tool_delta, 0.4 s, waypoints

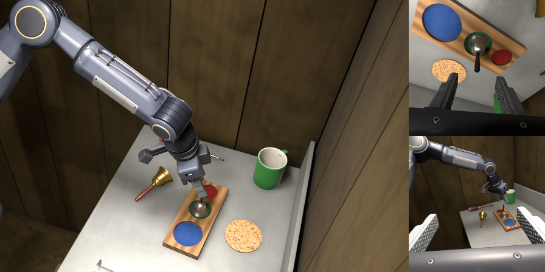R -302 595 290, 54 8 84, 84 7 -55, 110. L 66 810 635, 35 94 3, -8 0 100, 52. Camera 942, 7 71 70, 100 -9 0

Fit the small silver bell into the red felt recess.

R500500500500500500500 L511500553500500500478
